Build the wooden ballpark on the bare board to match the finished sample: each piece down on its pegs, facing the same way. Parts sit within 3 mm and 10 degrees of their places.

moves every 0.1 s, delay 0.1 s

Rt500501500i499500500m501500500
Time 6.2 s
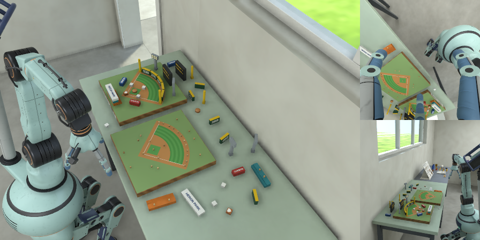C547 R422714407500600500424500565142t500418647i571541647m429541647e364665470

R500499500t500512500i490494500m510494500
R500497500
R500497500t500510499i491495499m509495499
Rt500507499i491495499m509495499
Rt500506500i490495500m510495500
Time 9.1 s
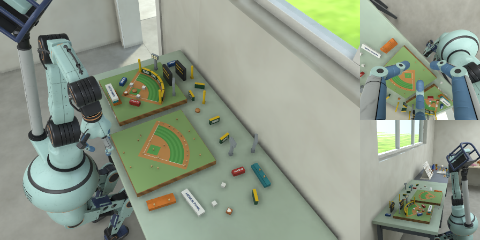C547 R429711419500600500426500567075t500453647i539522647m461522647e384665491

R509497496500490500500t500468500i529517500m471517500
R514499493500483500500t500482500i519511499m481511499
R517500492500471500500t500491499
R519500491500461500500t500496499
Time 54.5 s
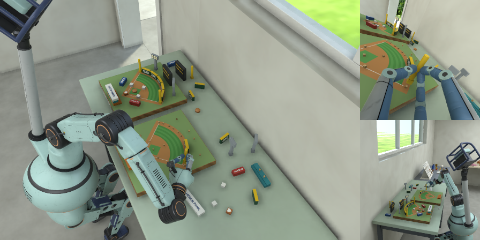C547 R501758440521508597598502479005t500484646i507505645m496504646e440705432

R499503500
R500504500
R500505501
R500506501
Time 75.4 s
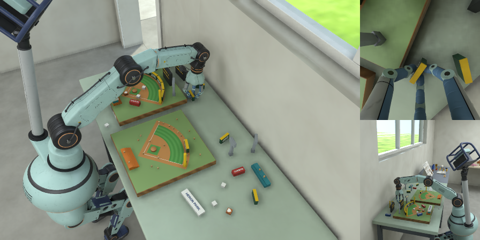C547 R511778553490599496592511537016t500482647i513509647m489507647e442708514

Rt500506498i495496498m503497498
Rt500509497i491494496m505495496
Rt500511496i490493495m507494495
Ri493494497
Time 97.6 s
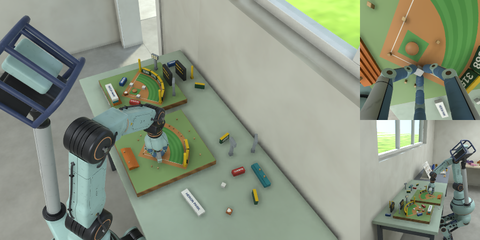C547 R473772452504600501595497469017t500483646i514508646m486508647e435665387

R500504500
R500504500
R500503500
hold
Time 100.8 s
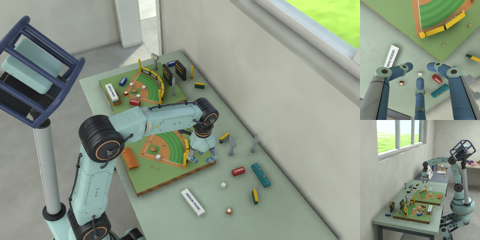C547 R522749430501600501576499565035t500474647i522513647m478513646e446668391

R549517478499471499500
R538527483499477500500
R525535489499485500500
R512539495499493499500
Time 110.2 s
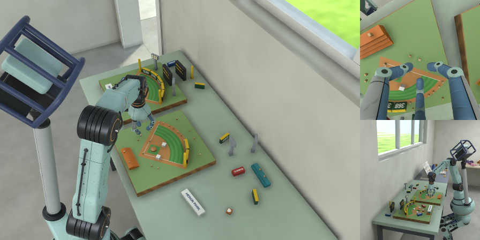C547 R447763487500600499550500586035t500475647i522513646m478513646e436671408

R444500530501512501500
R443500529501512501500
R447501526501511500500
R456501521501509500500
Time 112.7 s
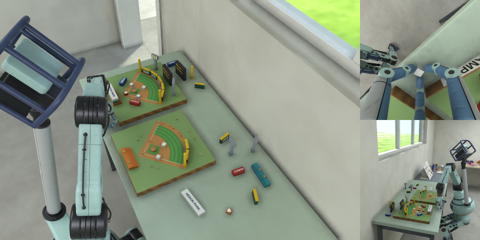C547 R409780505499600500572501570022t500482645i516509645m483509645e425681428

Rt500503501i498499501
Rt500502501i498499501m501499501
Rt500505500i497498500m503498500
Rt500505500i496498500m504498500
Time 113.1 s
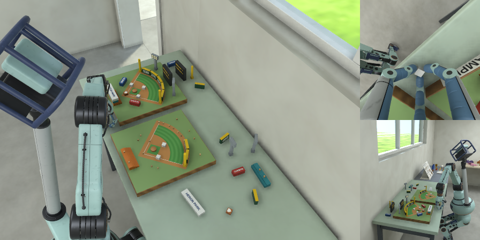C547 R409780505499600500572501570018t500484647i515508647m484509646e425681428

Rt500501499i498499499m502499499
Rt500503497i493496496m506497496
Rm507497496
hold
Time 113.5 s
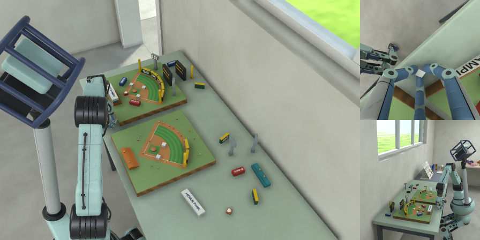C547 R409780505499600500572501570015t500486645i514507646m485508646e425681428

Ri493498497
Rm506498498
Rt500502499i493499497
hold
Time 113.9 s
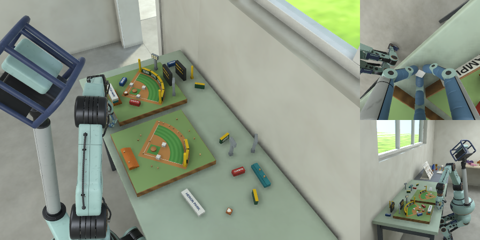C547 R409780505499600500572501570015t500487645i514507646m485508646e425681428

R501498500m507498497
R502493501
R503484501
R506473501
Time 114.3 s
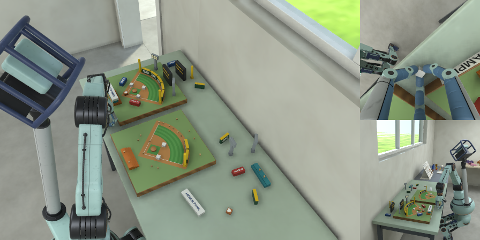C547 R410777505499600500572501570015t500487645i514508646m485508646e426680427

R514470497500498500500m507499497
R526475491500495500500t500502500
R539486483501491500500
R551494474501488500500i493498497
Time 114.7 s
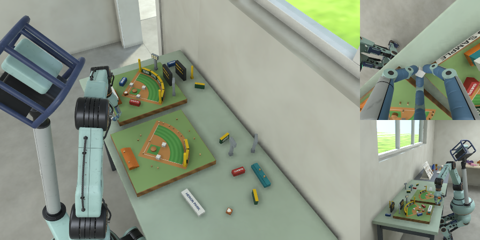C547 R423766500499600501564500576015t500487646i514508646m485508646e430675420

R557498468501487500500
R558500466501486500500m507498497
R557500465502486499500
R556500464501486499500
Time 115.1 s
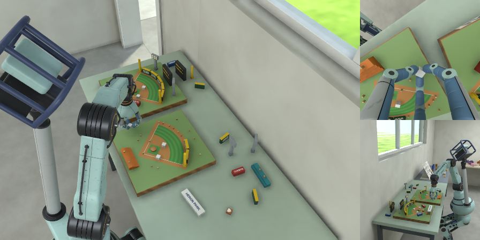C547 R448766485498600503547498588015t500487646i514508646m485508646e437670406

R547500468501488499500i492498497
R535501474501490499500m508498497
R521500483500493499500
R508500491
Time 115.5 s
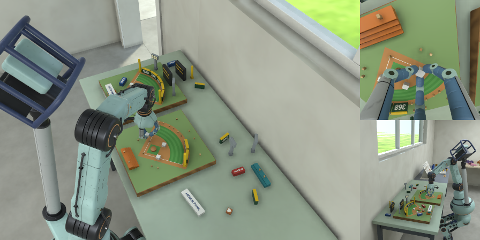C547 R461766476498600504536497593015t500487646i514508646m485508646e438668398

R501502496t500501499
R499506498
R499508499500500500500
R499508501
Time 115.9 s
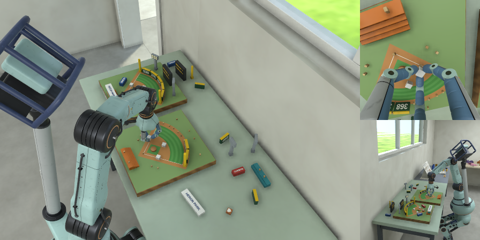C547 R461768474498600504535497593015t500486646i514508646m485508646e438668398

R499506501
hold
R500501500m508499497
hold
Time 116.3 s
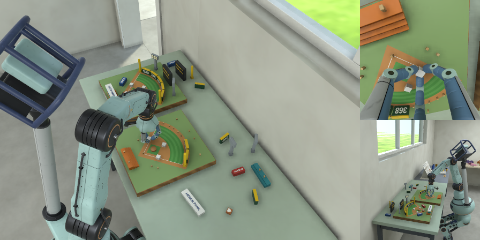C547 R461770475498600504535497593015t500486646i514508646m485508646e439668399

Ri492499497
Rt500501500m507499497
hold
hold
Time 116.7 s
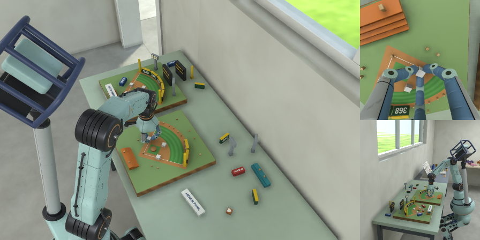C547 R461770475498600504535497593016t500486646i514508646m485509646e439668399

R500501500500499500500i492499496
R500501500500498500500
R500501500500498500500
R500501500i492499497
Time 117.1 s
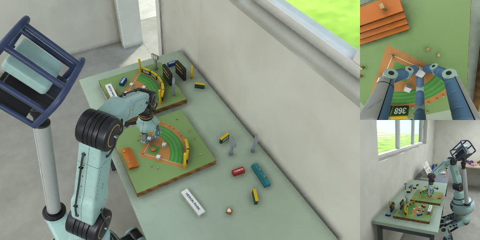C547 R461770475498600504533497594016t500486646i514508646m485509646e439668399

R500502500
R500503500
R500503500m508498497
R500503500
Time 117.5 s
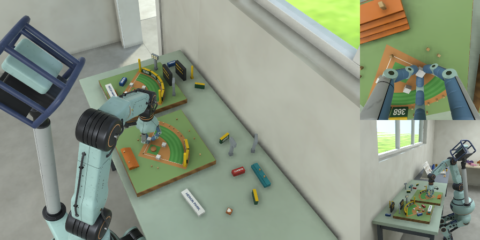C547 R461771475498600504533497594016t500486646i514508646m485509646e439668399

R500504499
R500504499m508499497
R500503500
R500502501
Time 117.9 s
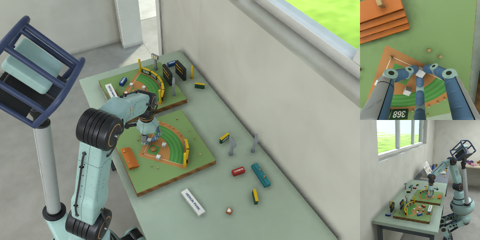C547 R461773474498600504533497594016t500486646i514508646m485509646e439668400

hold
hold
hold
Ri496499499m504499499
Rt500501500i499500500m501500500
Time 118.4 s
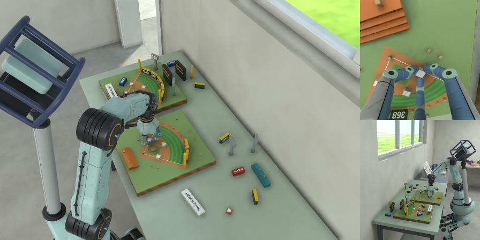C547 R461773475498600504533497594016t500486646i514508646m485509646e439669400

R500499500t500498500i502501500m498501500
Rt500495500i503502500m497502500
Rt500490500i507504500m493504500
hold
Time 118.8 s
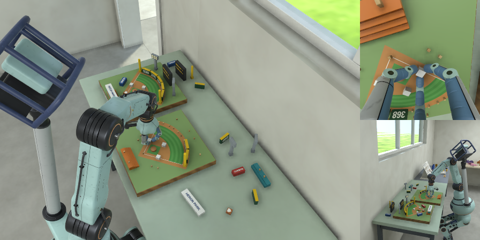C547 R461773475498600504533497594022t500483646i516510646m482510646e439668400

Ri504502500m498501500
hold
Rt500499500m501500500
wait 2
R500496500
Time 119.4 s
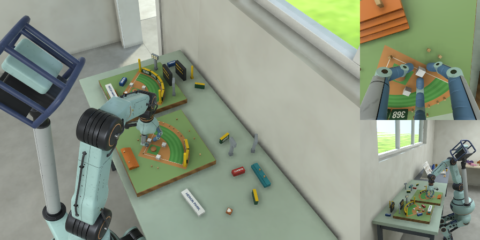C547 R461773475498600504533497594033t500476646i521512646m479513646e439668400

R501490499t500497500i502501500m497501500
R505477495
R511465489
R523455477499502500500
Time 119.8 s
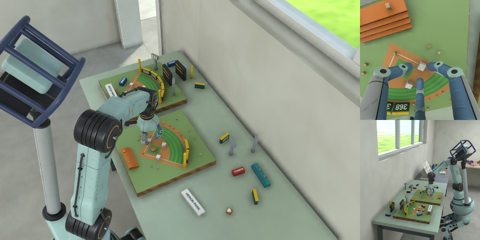C547 R463764472498600504533497594038t500473646i523513646m477513646e438667395

R535453466499503500500
R544461457499503499500
R548471452499503499500
R550484451498503499500
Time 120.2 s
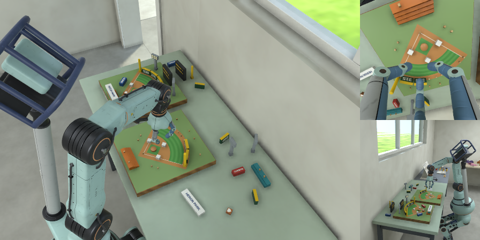C547 R483746452499600504538497592038t500473646i523513646m476514646e433664384

R550494450498504500500
R550500450498504499500
R552501449498504499500
R551501450498504499500
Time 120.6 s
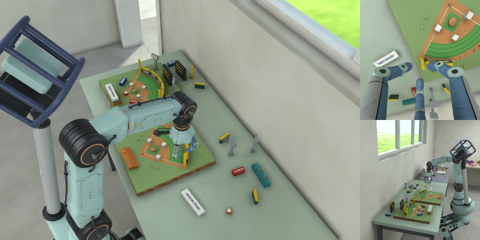C547 R502745434499600503542498591039t500473646i523513646m476514646e433664384

R551502449498504499500
R551502449498503499500
R551504449499503499500
R550511450499504498500
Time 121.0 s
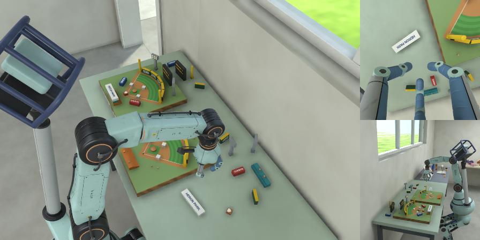C547 R526746410499600502548499588039t500473646i523513646m476514646e443666387

R547520453498504498500
R539530461498503499500
R529538471
R517542483499501499500
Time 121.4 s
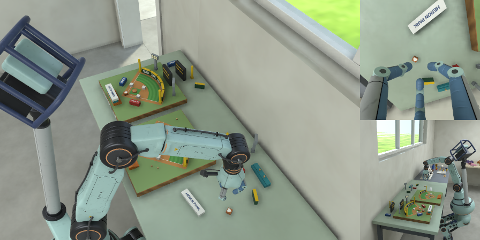C547 R541759395500600501551500586039t500473646i523513646m476514646e457672387

R507541493
R501535498
R500528500
R500516500
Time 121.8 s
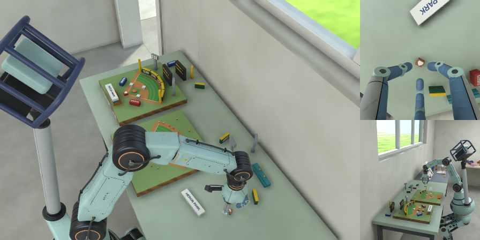C547 R542773394500600500551500586039t500473646i523513646m476514646e463675388

R500508500
R500503500
hold
hold
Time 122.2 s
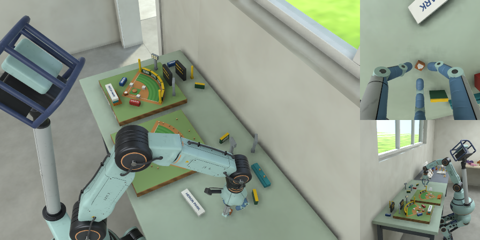C547 R542774394500600500551500586039t500473646i523513646m476514646e463675388

hold
R500502501
R500505501
R500511501
R500515501t500504500i497498500m504498500
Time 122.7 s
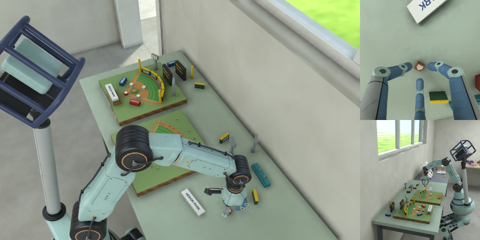C547 R542777394500600500551500586038t500473646i523513646m476514646e464676388

R500512501500500501500
R501507500t500499500i499500500m501500500
R500504500t500503499i494497498m505497498
Rt500499500i500501500m499500500
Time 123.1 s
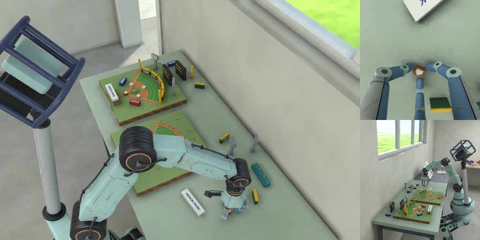C547 R542780394500600500551500586032t500475646i520512646m480512646e466677388

Rt500503500i497498499m503498499
Rt500504499i495497498m505497498
hold
Rt500503499m504498499
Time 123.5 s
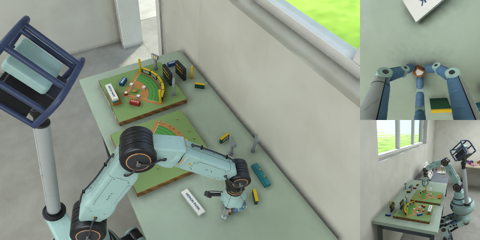C547 R542780394500600500551500586023t500479645i516509644m484509644e466677388

Rt500503499i497498499
hold
Rm503498499
Rm504498499
Ri497498499
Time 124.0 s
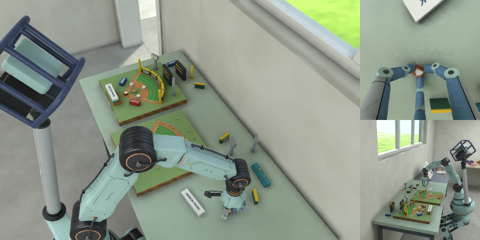C547 R542780394500600500551500586022t500480645i516509645m484509645e466677388

hold
R500499500
R500496500
R500490500
